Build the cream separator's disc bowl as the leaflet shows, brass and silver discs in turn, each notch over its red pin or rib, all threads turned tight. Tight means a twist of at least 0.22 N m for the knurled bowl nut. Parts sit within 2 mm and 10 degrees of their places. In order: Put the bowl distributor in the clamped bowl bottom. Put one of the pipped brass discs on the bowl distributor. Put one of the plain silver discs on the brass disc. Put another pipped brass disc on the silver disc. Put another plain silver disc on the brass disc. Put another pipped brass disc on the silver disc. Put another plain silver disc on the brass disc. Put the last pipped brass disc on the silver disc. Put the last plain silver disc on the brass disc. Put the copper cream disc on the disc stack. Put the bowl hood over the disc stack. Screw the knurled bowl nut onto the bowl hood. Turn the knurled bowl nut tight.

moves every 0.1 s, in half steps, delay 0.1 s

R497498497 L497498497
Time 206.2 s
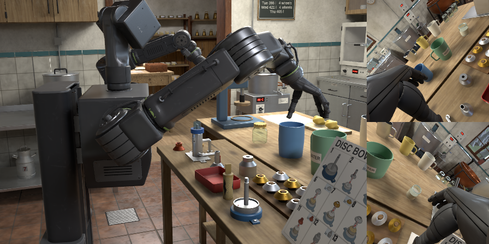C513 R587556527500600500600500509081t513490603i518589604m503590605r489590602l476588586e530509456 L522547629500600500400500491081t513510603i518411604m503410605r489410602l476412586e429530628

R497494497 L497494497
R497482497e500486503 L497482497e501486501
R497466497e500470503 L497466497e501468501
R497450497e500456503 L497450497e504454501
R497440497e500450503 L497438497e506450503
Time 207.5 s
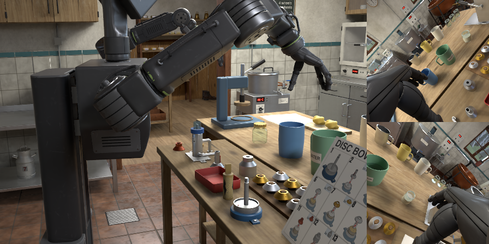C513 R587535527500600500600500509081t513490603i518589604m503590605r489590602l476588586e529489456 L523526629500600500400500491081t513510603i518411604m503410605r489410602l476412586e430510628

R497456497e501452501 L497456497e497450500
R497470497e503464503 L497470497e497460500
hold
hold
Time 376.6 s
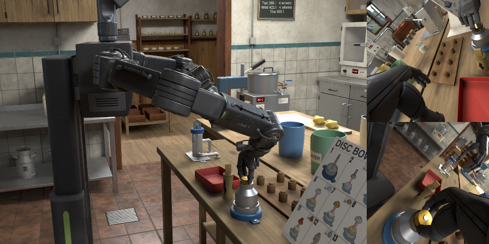C513 R544603523500600500477500597025t513520604i521558605m505559605r492533552l483533547e493529469 L534582599500600500408500540060t513497604i520424605m506425605r491466555l482468550e495534683

R498500499501616498500e443478462
R498500499501612498500r500500498l500500498
R498500499503606499500
R497500501503602499500e466508482 Le501500498
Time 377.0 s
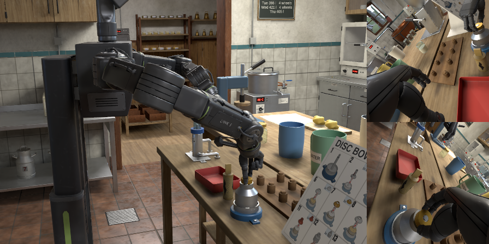C513 R544603523500600498538502592025t511521604i521558605m506559605r492533550l482533546e484526463 L534581599500600500408500540060t513497604i520424605m506425605r491466555l482468550e495534683

R497500501503600499500t506533486r499501498l500501499e468530487
R500498500503592497500
R501498498501564496500
hold
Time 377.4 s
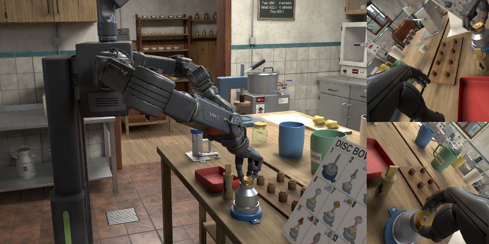C513 R543603524498600500582501557025t509521604i521557605m506560605r492534548l482534544e478528460 L534582599500600500408500540060t513497604i520424605m506425605r491466555l482468550e495534683

Rt510534486m498481493r500501499l500501499
hold
hold
R501498498500520500500
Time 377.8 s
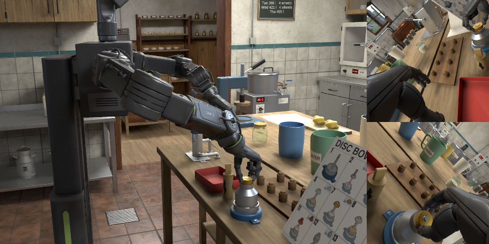C513 R544603524500600500589500545025t510521604i521557605m505559605r492535547l482535543e478529460 L534582599500600500408500540060t513497604i520424605m506425605r491466555l482468550e495534683

R501498498498534499500
R501498498498532499500
Rt510534485m500482492r500501500
hold
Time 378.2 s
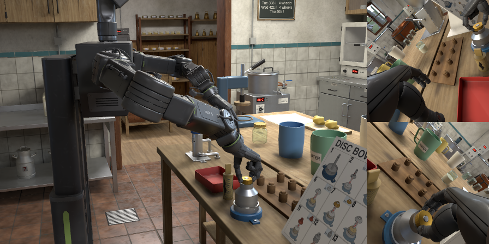C513 R544603524500600500594500533025t510520604i521557605m505559605r492535547l482535543e479530461 L534582599500600500408500540060t513497604i520424605m506425605r491466555l482468550e495534683

R499498497501504498500
hold
R499498497500502500500
R499498497500510500500
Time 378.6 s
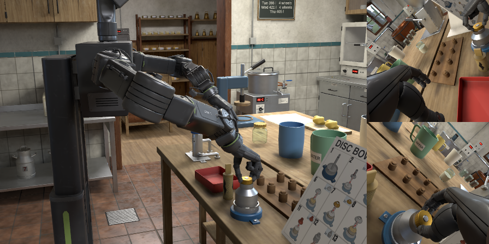C513 R544603524500600500595500530025t511520604i521557605m506559605r492536547l482535543e479530461 L534582599500600500408500540060t513497604i520424605m506425605r491466555l482468550e495534683

R499498497500526500500
R499498497500532500500
R499498497498526499500t511534485
R499498497
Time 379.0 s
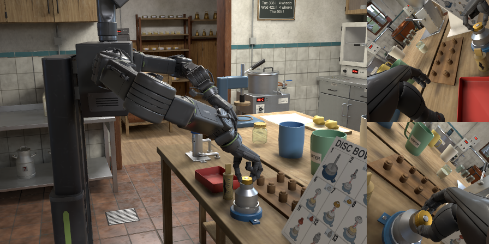C513 R544603524500600501598500521025t511520604i521557605m506559605r492536547l482535543e479531461 L534582599500600500408500540060t513497604i520424605m506425605r491466555l482468550e495534683

hold
hold
R499498497500502500500
R499498497500504500500
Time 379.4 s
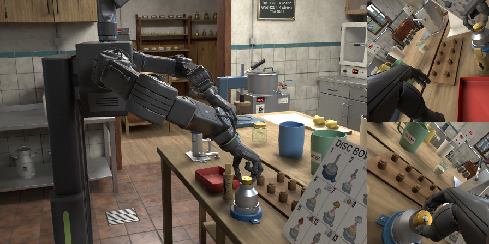C513 R544603524500600500599500515025t512520604i521557605m506559605r492536547l482535543e480531462 L534582599500600500408500540060t513497604i520424605m506425605r491466555l482468550e495534683

R499498497500518500500
R499498497500532500500
R499498497500532500500
hold
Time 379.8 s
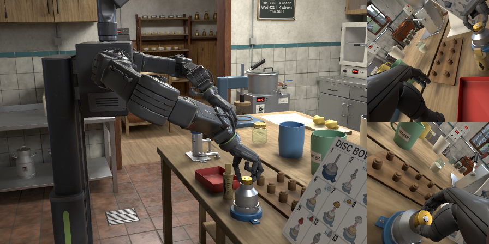C513 R544603524500600500600500505025t512520604i521556605m506559605r492536547l482535543e481532462 L534582599500600500408500540060t513497604i520424605m506425605r491466555l482468550e495534683

hold
hold
Rt511535484m498481491
hold
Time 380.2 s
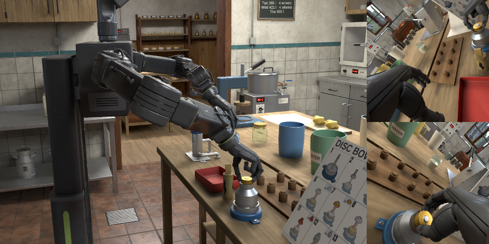C513 R544603524500600501600500500025t512520604i521556605m507559605r492536547l482535543e482533463 L534582599500600500408500540060t513497604i520424605m506425605r491466555l482468550e495534683

R499498496498512499500
R499498496497528501500
R499498497498534499500
R499498497500526500500
